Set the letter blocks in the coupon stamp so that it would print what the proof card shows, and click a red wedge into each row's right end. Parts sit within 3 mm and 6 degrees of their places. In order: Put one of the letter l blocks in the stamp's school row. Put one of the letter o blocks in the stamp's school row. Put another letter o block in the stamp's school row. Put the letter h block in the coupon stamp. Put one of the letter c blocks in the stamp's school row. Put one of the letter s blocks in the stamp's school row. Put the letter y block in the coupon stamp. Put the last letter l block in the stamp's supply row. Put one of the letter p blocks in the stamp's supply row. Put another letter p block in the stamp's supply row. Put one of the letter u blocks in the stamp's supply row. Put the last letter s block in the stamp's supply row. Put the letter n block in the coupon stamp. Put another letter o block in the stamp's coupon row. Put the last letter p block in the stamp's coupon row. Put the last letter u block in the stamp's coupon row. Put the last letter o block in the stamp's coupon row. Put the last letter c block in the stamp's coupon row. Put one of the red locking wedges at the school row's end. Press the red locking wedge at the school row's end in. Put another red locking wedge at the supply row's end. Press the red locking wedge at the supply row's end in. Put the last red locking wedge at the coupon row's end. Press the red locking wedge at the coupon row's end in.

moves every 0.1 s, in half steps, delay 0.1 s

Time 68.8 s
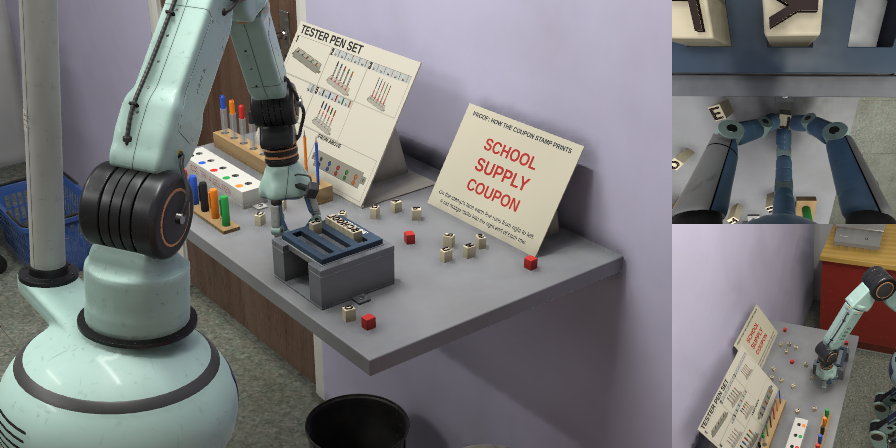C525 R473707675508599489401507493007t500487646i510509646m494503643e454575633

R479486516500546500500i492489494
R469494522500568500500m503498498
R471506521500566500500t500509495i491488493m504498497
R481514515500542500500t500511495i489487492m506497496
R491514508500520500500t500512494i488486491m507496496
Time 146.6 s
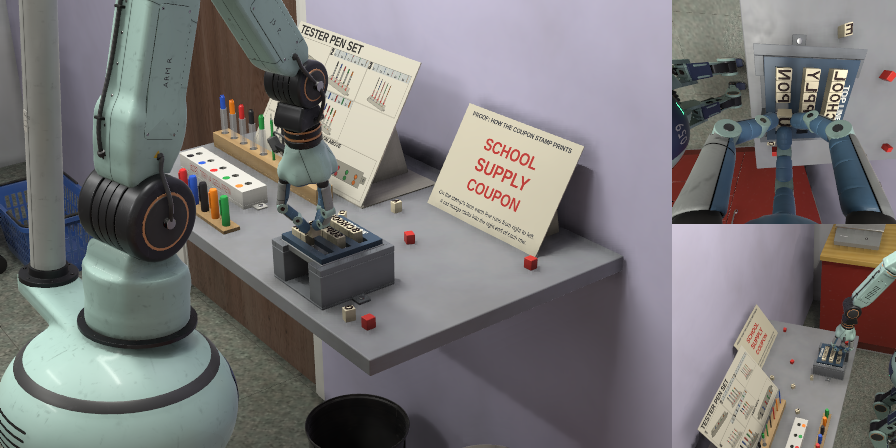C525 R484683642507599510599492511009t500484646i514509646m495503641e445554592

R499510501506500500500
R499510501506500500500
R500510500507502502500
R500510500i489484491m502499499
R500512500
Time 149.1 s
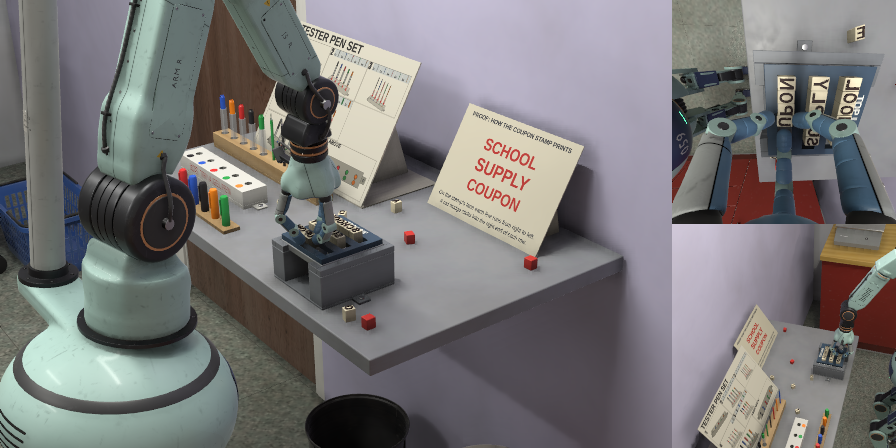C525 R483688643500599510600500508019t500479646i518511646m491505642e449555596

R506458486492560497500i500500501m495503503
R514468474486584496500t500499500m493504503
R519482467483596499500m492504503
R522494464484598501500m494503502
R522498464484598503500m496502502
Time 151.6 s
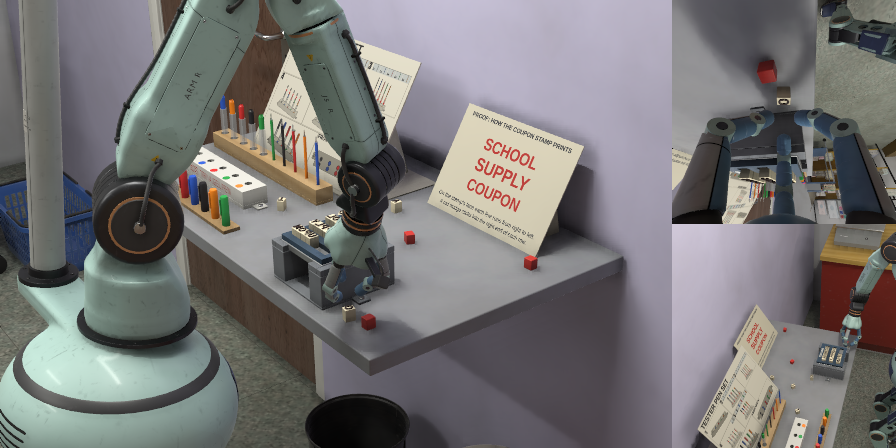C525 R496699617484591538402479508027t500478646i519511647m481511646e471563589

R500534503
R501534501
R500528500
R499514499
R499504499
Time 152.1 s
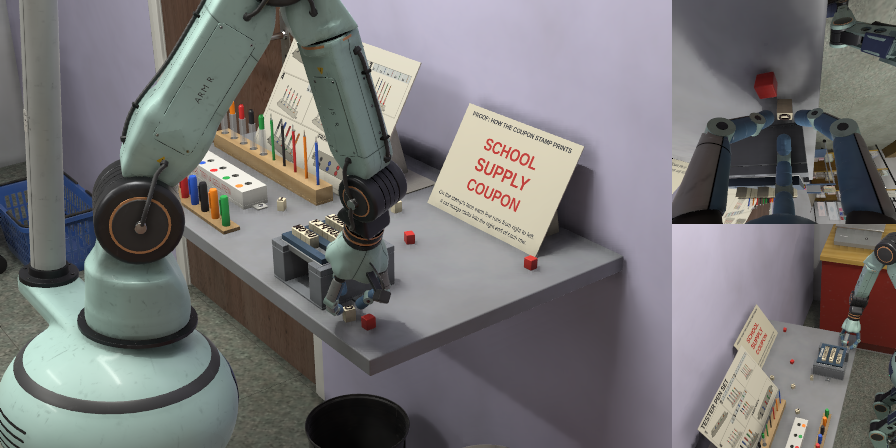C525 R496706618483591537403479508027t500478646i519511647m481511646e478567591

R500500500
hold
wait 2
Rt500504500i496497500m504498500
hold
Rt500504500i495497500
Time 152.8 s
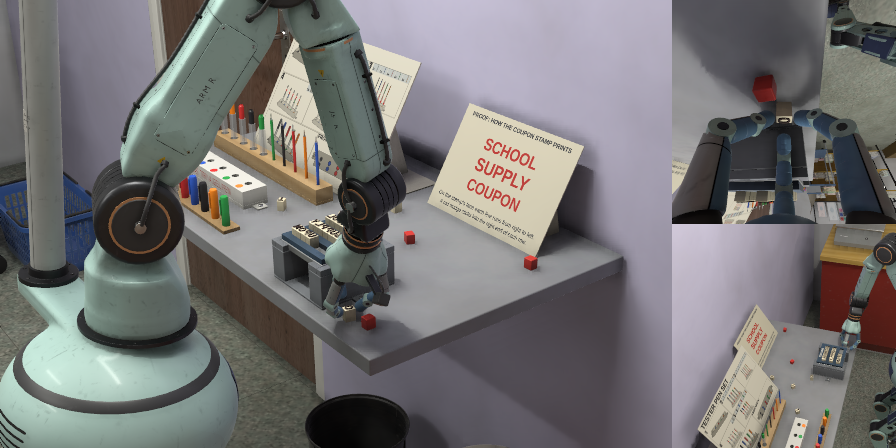C525 R496706618484591537402479508022t500481646i517510647m484509646e478567591

Ri498499500
Rt500504498i494496496m505497497
Rt500509496i488492493m511494494
Rt500512494i485490491m514492492
Ri487490492
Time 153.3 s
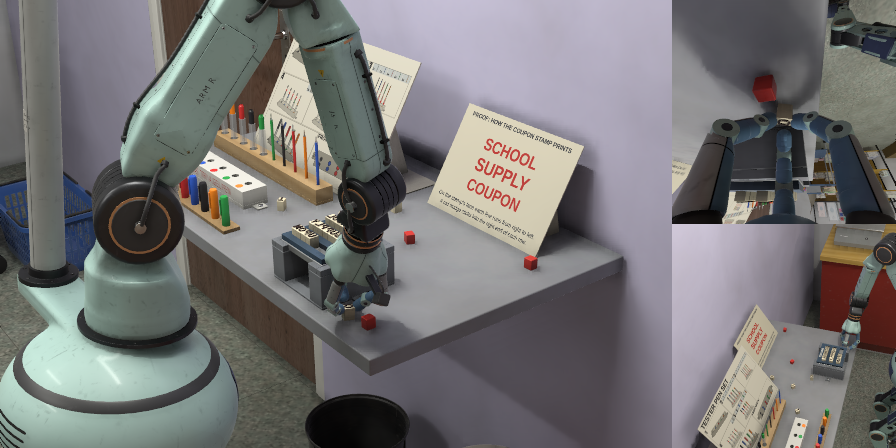C525 R496706618484591537402479508010t500483646i511510645m494504641e478567591

R500490500500494500500t500512494i489488492m506497497
R501470501500484500500i490487493m503498499
R501454504500462500500i490486492m502499500
R501450510499432501500t500510496i492487494m499501502
R502454511497412503500t500512495i490486493m500500501
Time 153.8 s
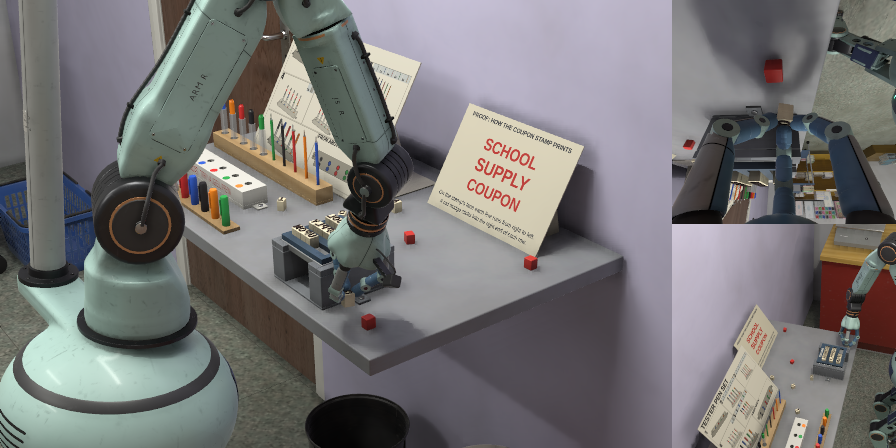C525 R496698618474591531404480479008t500483646i512510645m497502640e473564591

R502458511496404501500t500513494i490485492m501500500
R499464514496402501500
R496468517496404501500i490484491
R495470518497406500500
R490472519497404500500
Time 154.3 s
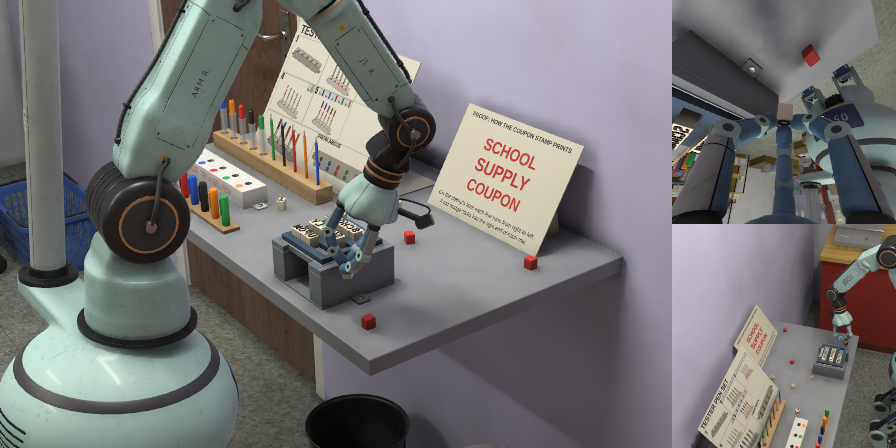C525 R495688621461592495457477413007t500484646i512509646m497502640e469564599

R487474522497404500500i490483491
R486476523499406499500
R486478523499404499500
R483480523499404499500t500512494i490483491m499501501
R480482526499404499500
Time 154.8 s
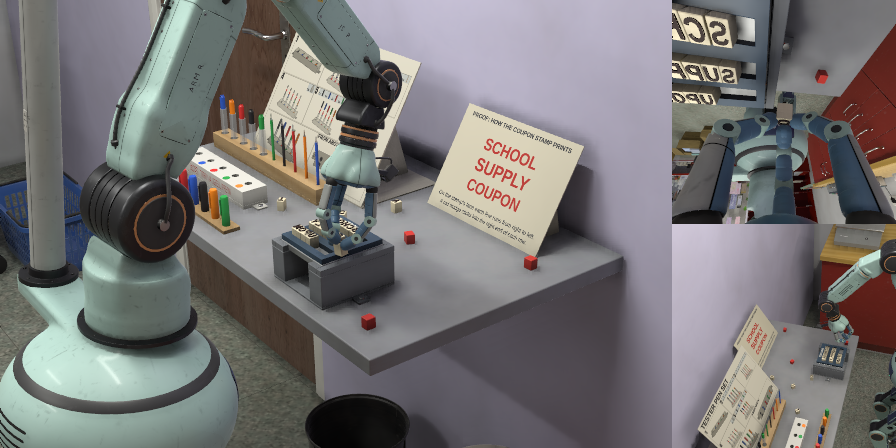C525 R492681627482592465543475413007t500483646i513509646m497502640e460562605

R480482526500406497500
R479482527500406497500
R477484529500404497500
R477492531503410497500
R478504533503418497500
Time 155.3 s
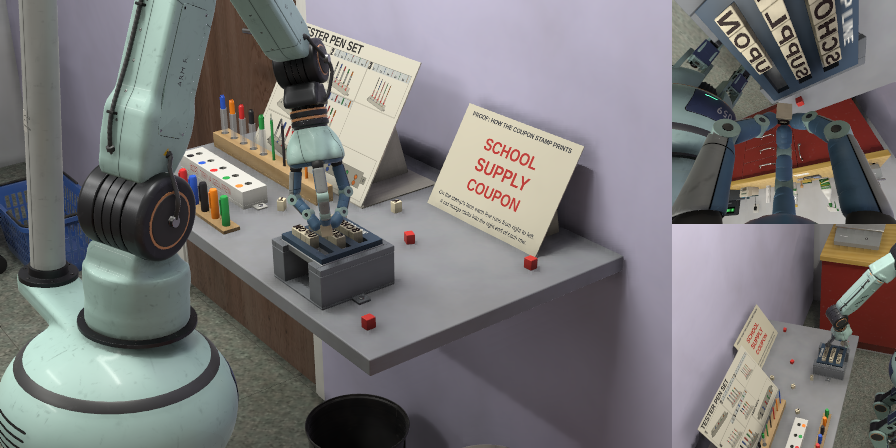C525 R488677635519592466594473478008t500483646i513508646m497502640e448557603

R484516527501436499500
R491526516501462501500
R495524507501484501500
R499512501
Rt500513493m498501501
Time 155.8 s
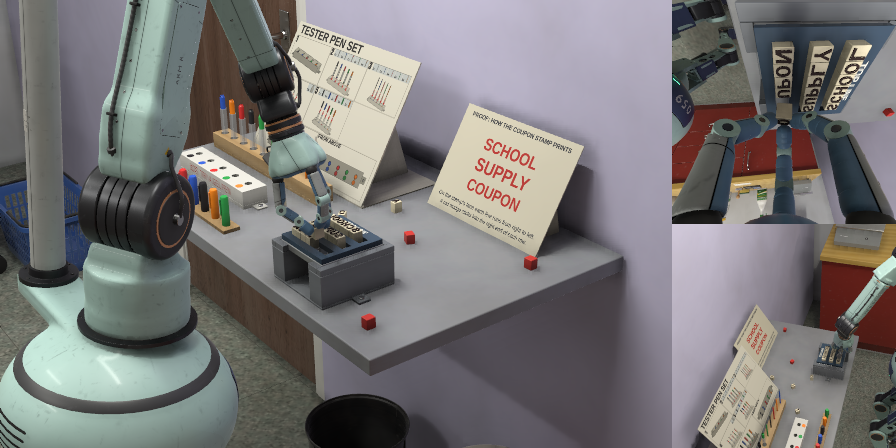C525 R485682639529592474596473510008t500483646i513508646m497502641e447557604

R500500500500500500500
hold
hold
Rt500513494i490485492m505497497
R500502500
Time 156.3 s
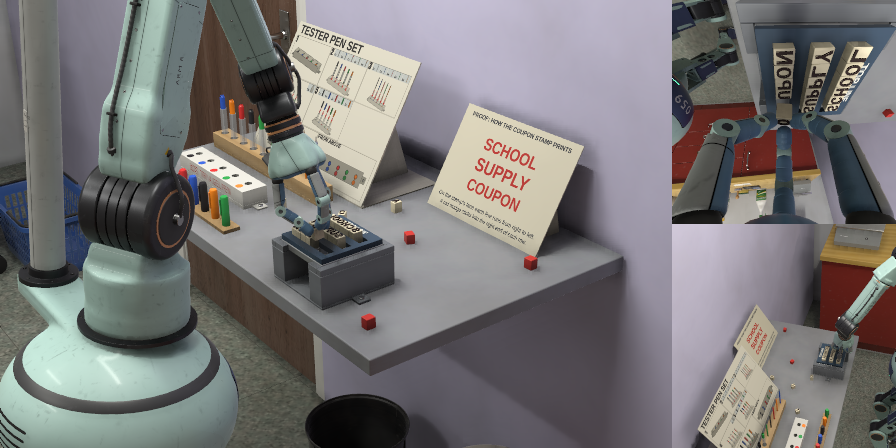C525 R485682639529592474596473510009t500483646i513508646m496503641e447557604

R500508500501498499500i490484491m502499499
R499510501m499501501
R499510501499498499500
R499512501499498499500
R500512503
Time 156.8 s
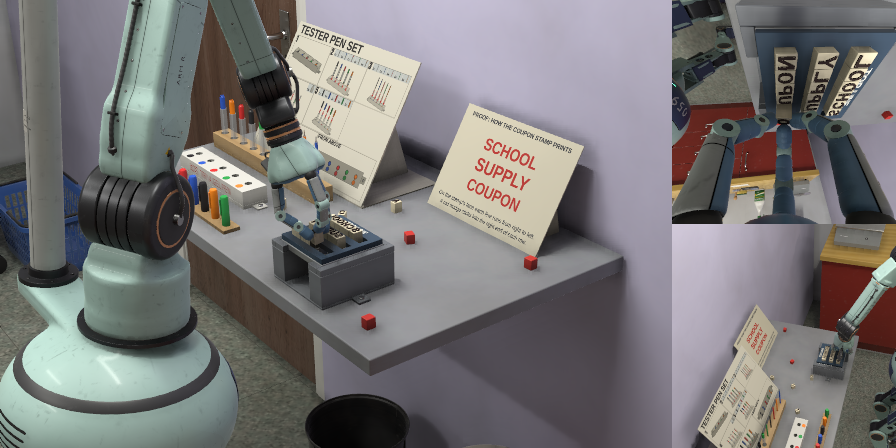C525 R485685639531592475595472512008t500483646i513508646m498502640e447558606

R499510501
R497506500
R497504500
R497504503498500504500
R498506504495500510500
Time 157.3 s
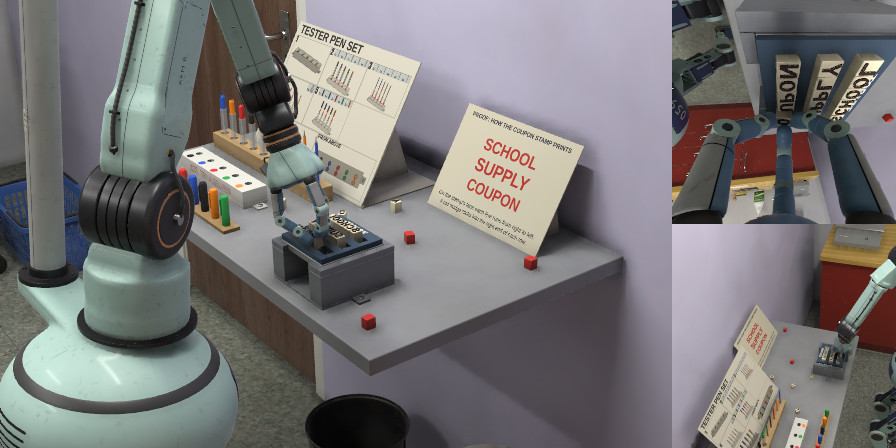C525 R485686640530592475595472512008t500483646i513508646m497502640e448559608

R501508504494500511500t501514493m499500501
R501508504495500507500
R500504503497500503500
hold
hold
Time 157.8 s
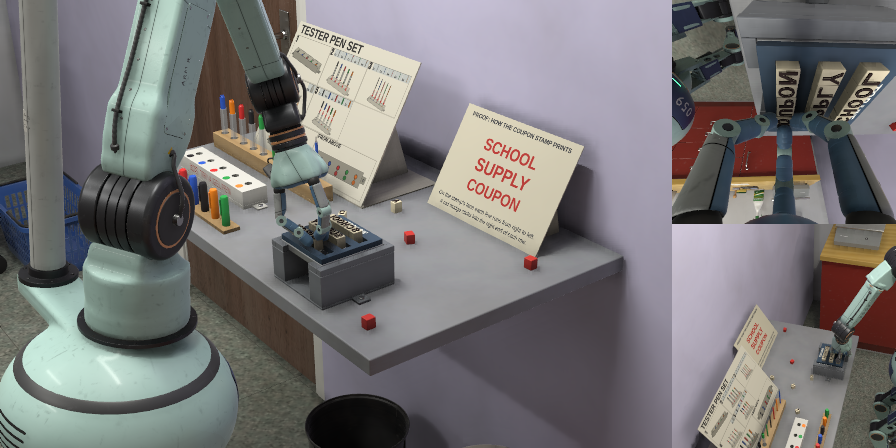C525 R485687640525592471597478513008t500483646i513508646m497502640e450560610

R500500500
hold
Rt501513493m498499501
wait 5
Rt501512494i488489492
Rt500505498i495494497
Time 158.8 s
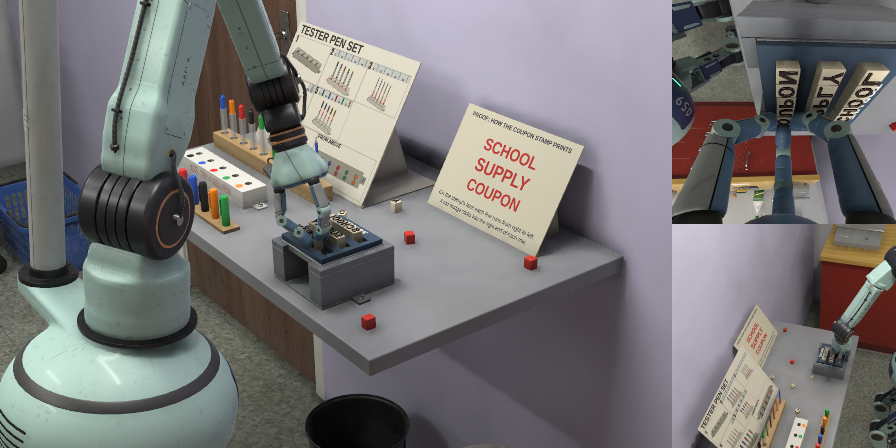C525 R485687640525592471597478513008t500483646i513508646m496501641e450560610

Rt500499500i501500500
Rt500497500i503501500m498501500
Rt500496500i504501500m496502500
Ri504501500
hold
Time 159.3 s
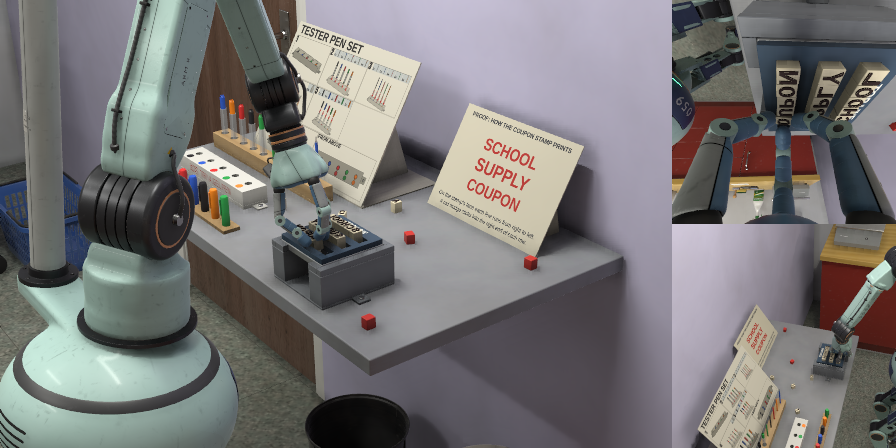C525 R485687640525592471597478513014t500480646i514510645m493503641e450560610

Rt500501500i504501501
R500500500i505501501
R500482500500492500500i505502502
R500458503501482501500i505502502
R501454526503456506500t500499500i502501501m495503502
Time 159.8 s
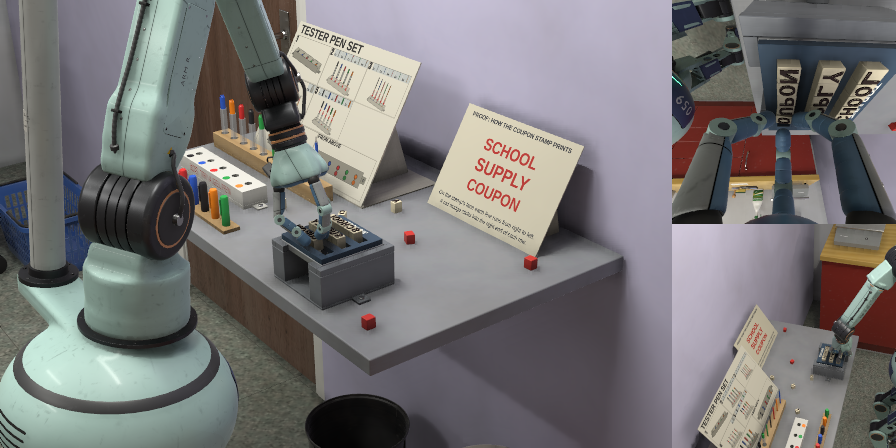C525 R485685641526593473596478517017t500480646i518511646m492504641e448558606

R505466560504424507500m493505504
R509482578502406509500t500498500m492506504
R509492576504402510500m494505503
R509498570502400511500m496503502
R509498564501402510500m497502502
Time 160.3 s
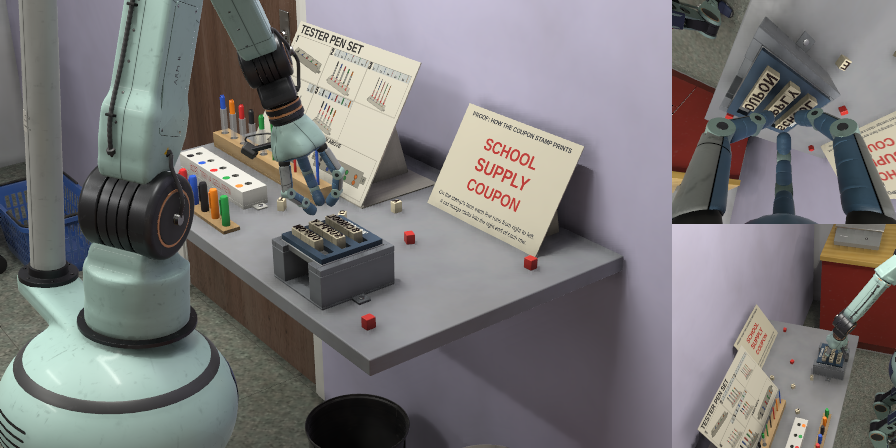C525 R487678658530595498559483579026t500478646i519511647m484510645e446556603

R509500564498400510500m498501501
R510500559497404508500
R511500560495402510500
R510500559494404508500
R509502561493398507500
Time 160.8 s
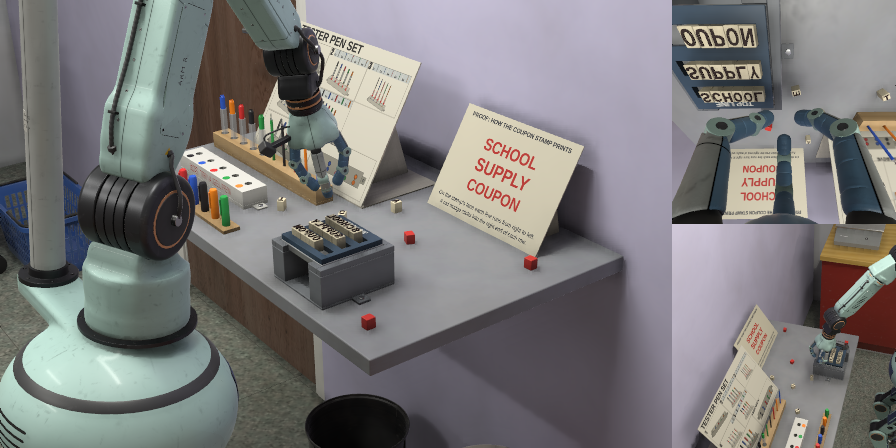C525 R489678675514598515474489596028t500478646i519511647m481511647e451560609

R508502560493400504500
R508504563491400502500
R508506566490398501500
R508510566492400500500
R508514566492402497500
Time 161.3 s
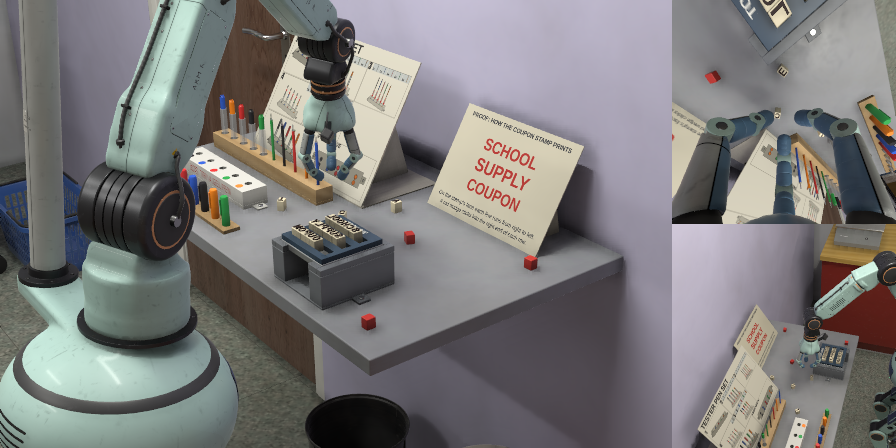C525 R491679692497599511407493537028t500478646i519511647m481511647e459570623

R506524564493400495500
R507536561495402494500
R505556547496404493500
R502572523498414491500
R500572503499434493500
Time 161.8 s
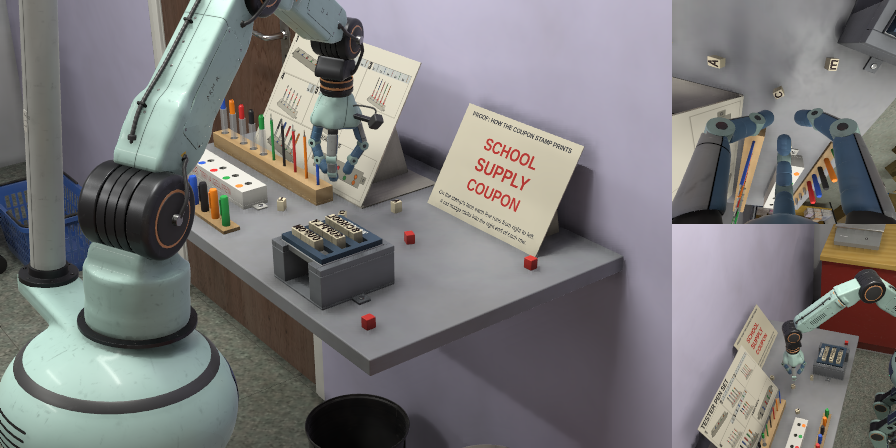C525 R493689707497600500414497449028t500478646i519511647m481511647e463585639

R499556499502462496500
R500534500503482497500
hold
R499502499
hold
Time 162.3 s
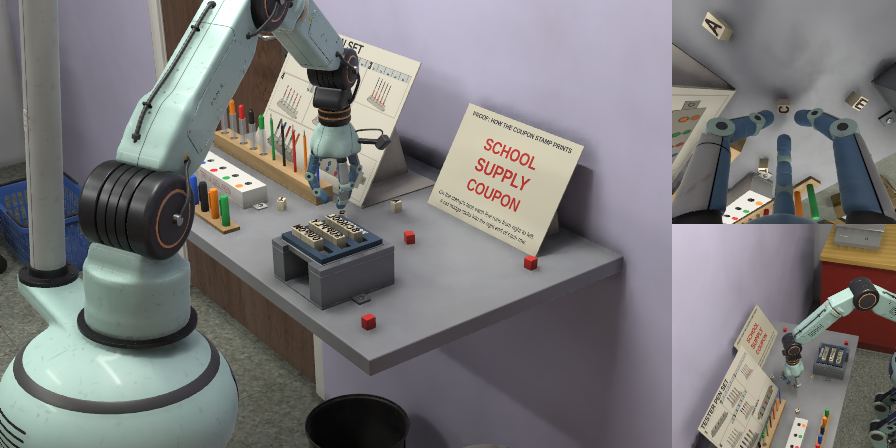C525 R493700707500600500430500428028t500478646i519511647m481511647e464588641

R500500500
R501510501500498500500
R499524501499496499500
R497532503
R497532500500498500500
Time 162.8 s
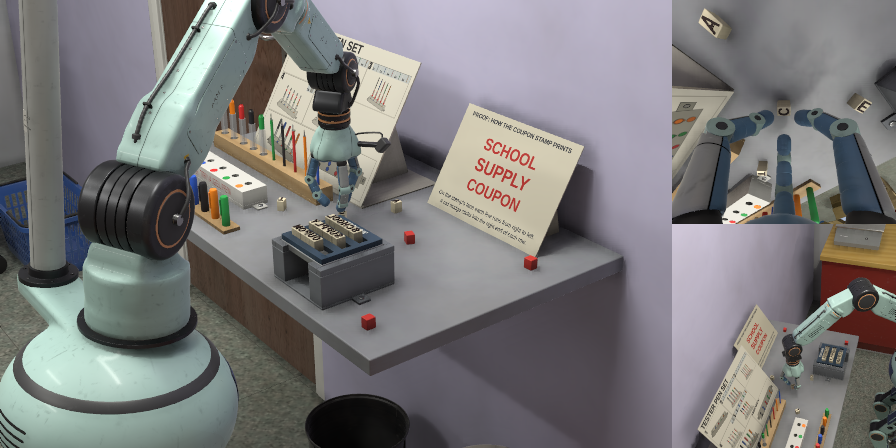C525 R493703707500600500431500427028t500478646i519511647m481511647e464590643

R500522500
hold
hold
Ri499499500m501499500
Rt500504500i495497500m504497500
hold
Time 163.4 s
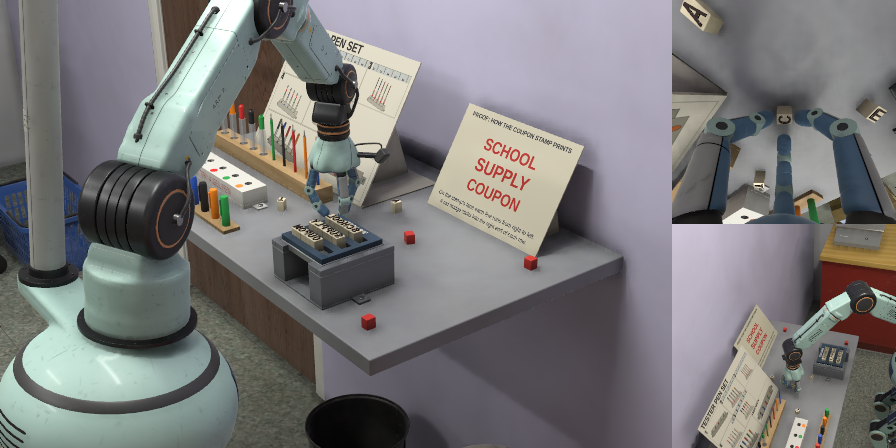C525 R493707707500600500432500427026t500479646i518511647m482510647e465592644

Rt500504501i495497500m504498500
Rt500504500m504498500
Rt500503498i495496497m504498498
Rt500507495i489493493m510495494
Rt500511494i484489490m513492491
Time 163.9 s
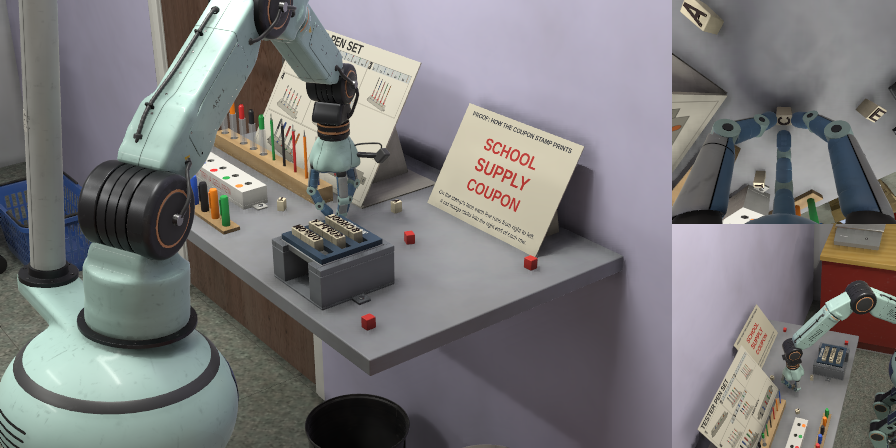C525 R493707707500600500432500427015t500482646i513509646m489506645e465592644

Ri486489491
R500484497500506500500i490488493m506496497
R499458493500516500500t500512495i491487493m505498498
R498434480499542501500t500508497i496489496m500501501
R499420463497574500500
